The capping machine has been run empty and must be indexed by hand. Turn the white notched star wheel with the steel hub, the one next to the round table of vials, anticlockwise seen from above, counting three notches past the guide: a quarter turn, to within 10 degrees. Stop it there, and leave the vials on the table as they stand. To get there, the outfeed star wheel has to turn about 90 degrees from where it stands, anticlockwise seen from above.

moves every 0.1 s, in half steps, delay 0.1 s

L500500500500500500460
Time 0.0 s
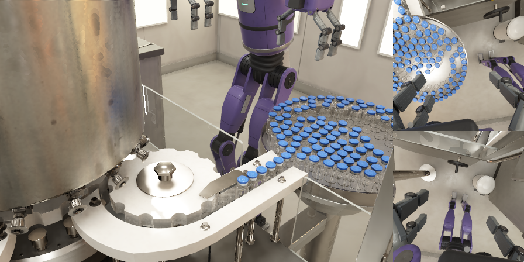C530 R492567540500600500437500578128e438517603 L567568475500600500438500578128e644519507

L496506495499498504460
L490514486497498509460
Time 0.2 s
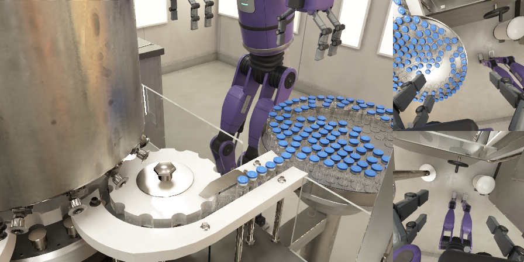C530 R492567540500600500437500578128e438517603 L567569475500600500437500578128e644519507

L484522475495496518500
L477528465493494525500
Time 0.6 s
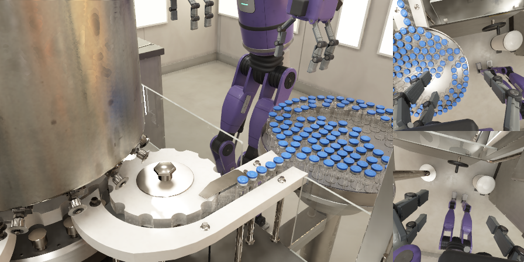C530 R492567540500600500438500578128e438517603 L563574469485599496435494576101e646524509

L463526446494498535500
L460522441496498535500
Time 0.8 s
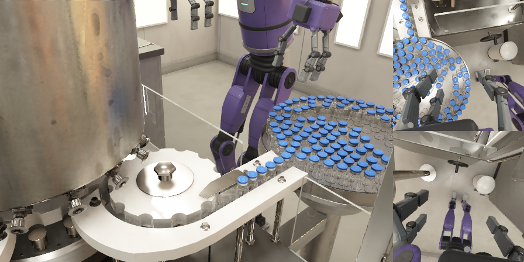C530 R492567540500600500438500578128e438517604 L558577462470595493436485575088e648530510

L454518436498498534500e494524493
L446514430498498534500
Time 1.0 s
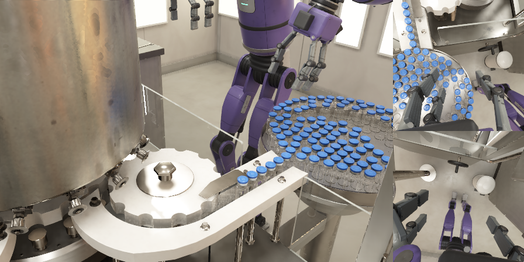C530 R492567540500600500438500578128e438517604 L555579457462592493437480575080e648531510

L439510426496496530500
L432508426497492524500
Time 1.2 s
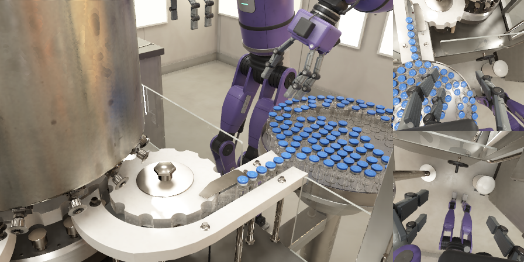C530 R492567540500600500438500578128e438517604 L547581448449586492440471575080e644534506

L427504428494490516500
L423502431492486509500
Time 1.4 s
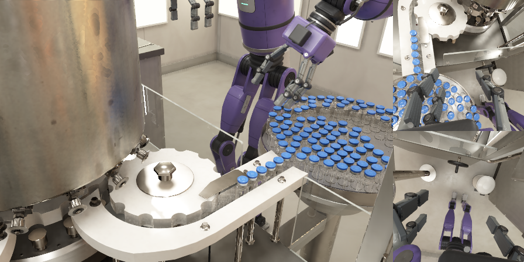C530 R492567540500600500437500578128e438517604 L541582442445583490440468573080e641534504

L426502439490482503500
L430502446491480498500
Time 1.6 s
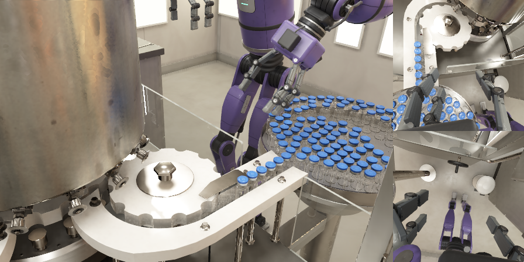C530 R492567539500600500437500578128e438517604 L533582435444581485436469571081e634532499

L441502455491482497500
L452502466492484494500
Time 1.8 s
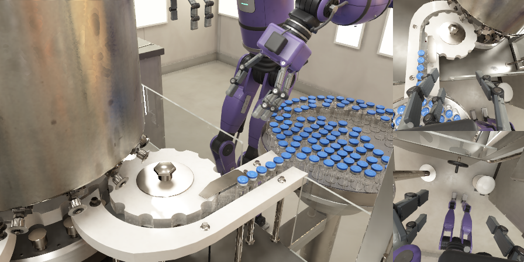C530 R492567540500600500437500578128e438517604 L525583428447582478430473566080e625533493

L469502480494490495500
hold
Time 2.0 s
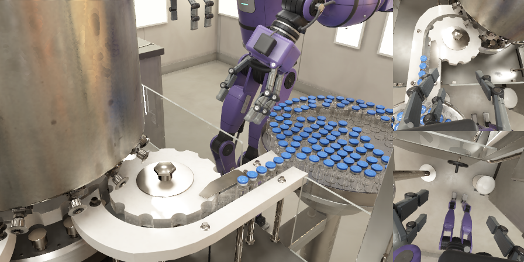C530 R492567539500600500437500578128e438517603 L521583426449582474427475564080e621535491

L499498498498498501500
hold
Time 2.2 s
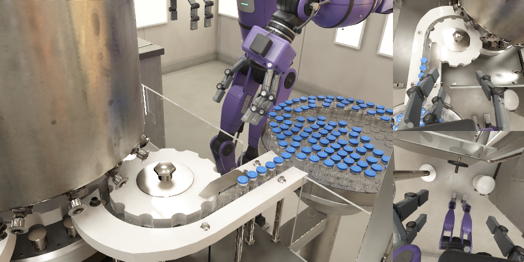C530 R492567540500600500438500578128e438517604 L520583426450582473427476564081e620535491

L500500500500500500460
L490506501500502500460
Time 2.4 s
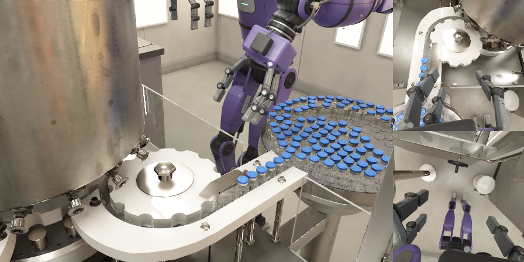C530 R492566540500600500438500578128e438517604 L521583426449582473427476563080e621535491

L477514500500502500460
L465524500500502500500
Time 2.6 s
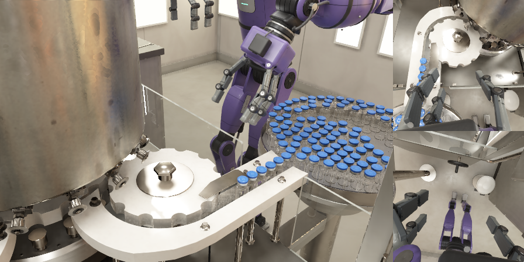C530 R492567540500600500438500578128e438517604 L519584426449582473427476564080e620535491

L454532499500504500500
L448544499500506500460
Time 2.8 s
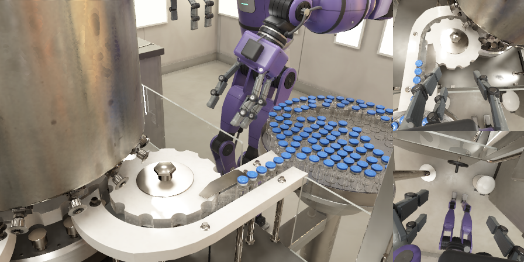C530 R492567540500600500438500578128e438517604 L515587426449582474428476565062e617538490

L445554497498506501476
L453556495498504501500
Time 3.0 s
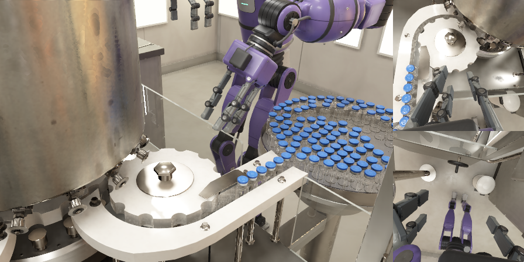C530 R492567540500600500437500578128e438517604 L509592425449582475429476567040e612543488

L465550496500504500500
L479540494
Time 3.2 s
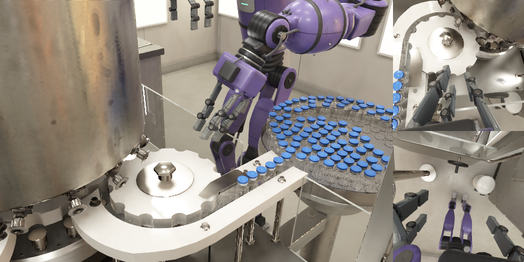C530 R492567539500600500437500578128e438517604 L504598425448582476430476568029e607549488

L490532495498502501500
L491526490
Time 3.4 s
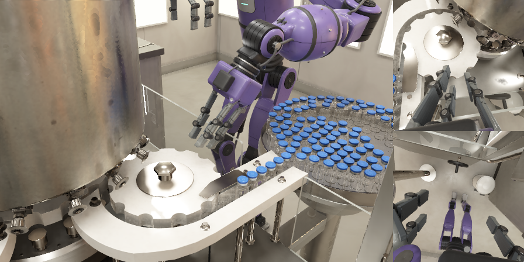C530 R492567540500600500437500578128e438517604 L502602424448582477431476568029e604552487

L487524485500500500500
L485520484
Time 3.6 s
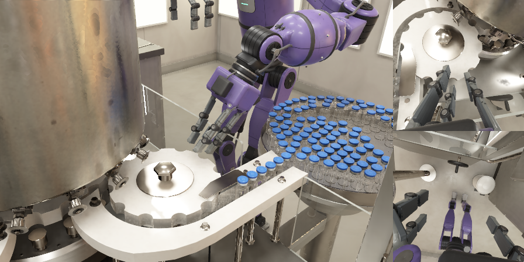C530 R492566540500600500438500578128e438517604 L501605423448582477432476569029e602554488

L486510487
L489504497
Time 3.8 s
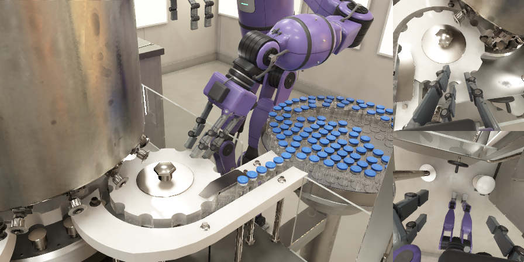C530 R492567539500600500438500578128e438517604 L499607421448582477432476569029e599555487

L489498505500498500500
L486500510500494500500
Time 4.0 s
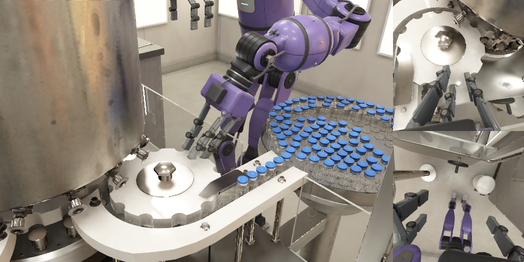C530 R492567539500600500438500578128e438517604 L498607421448582477431476569029e598556487

L483500511500492500500
L473500514501492502500
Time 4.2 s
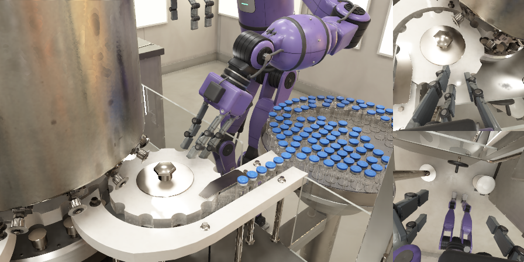C530 R492566540500600500437500578128e438517604 L498607422449582475429477567030e597556487

L462500520501492504500e484502496
L450500523501490504500
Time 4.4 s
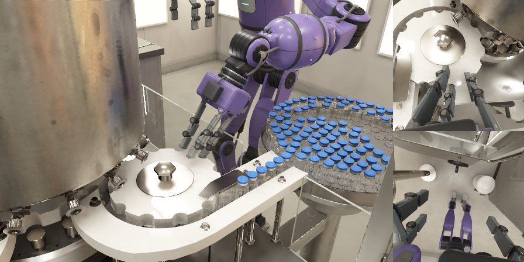C530 R493566539500600500438500578128e438517603 L496607423451583472426478563031e596555487

L442500521501488504500
L441500518502490506500
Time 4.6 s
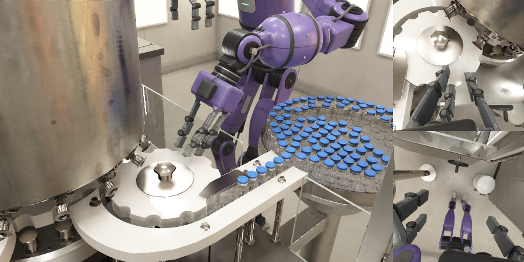C530 R493566540500600500438500578128e438517603 L493607425453583471423478561030e595555487

L447500511500490508500
L457500504500492506500
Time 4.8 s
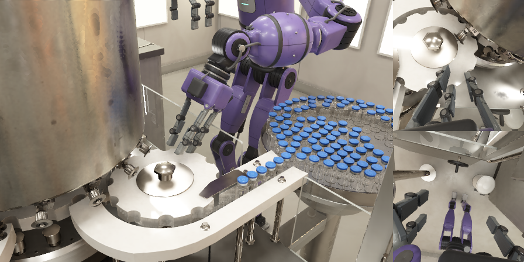C530 R492566540500600500438500578128e438517603 L488607427454583469421478557029e591556486

L468500499499494504500
L479500498499494504500
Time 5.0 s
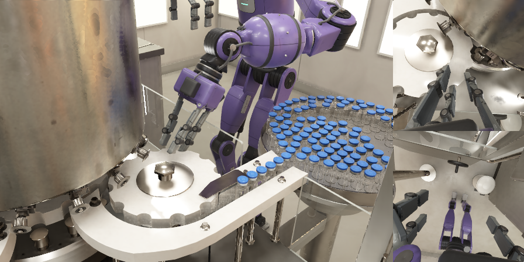C530 R492567540500600500438500578128e438517603 L484607427454583468420477555028e588557486

L489500497499496502500
L495496504
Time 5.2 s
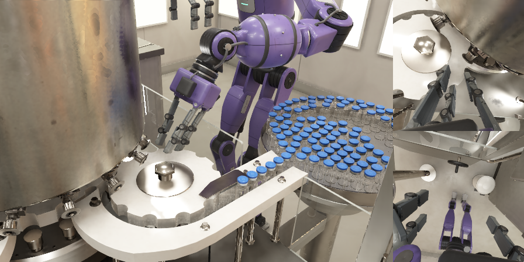C530 R492566540500600500437500578128e438517603 L483607427454582467419476553029e586558486

L501490512
L516484520501506502500
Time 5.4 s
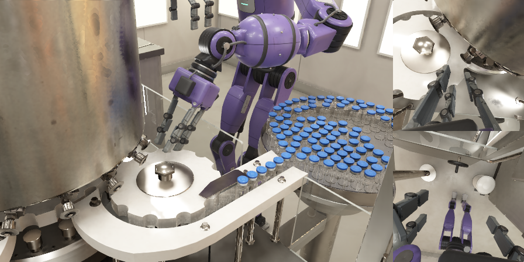C530 R492567539500600500437500578128e438517603 L482606428454582466419476553029e586558486

L535480521500510500500
L558482506500516500500
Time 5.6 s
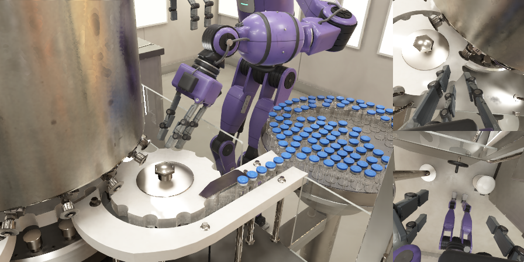C530 R492567539500600500438500578128e438517603 L485604430453582468420476555029e589557486

L576492484500522500500
L581500464500526500500
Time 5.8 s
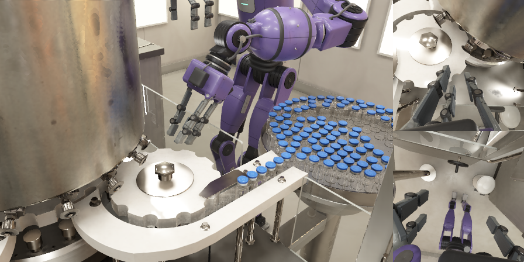C530 R492566540500600500438500578128e438517603 L492603430451582470424476560029e595555487

L577502450500528500500
L565500443502526499500
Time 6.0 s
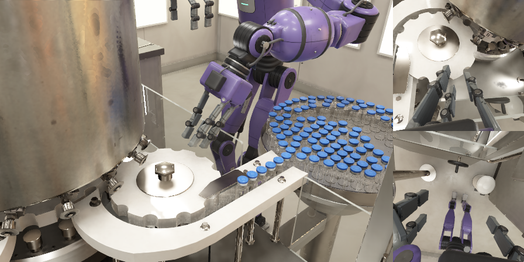C530 R492567540500600500438500578128e438517604 L500603426448582475430476568029e602553487

L550500443500522500500
L532502453500516500500
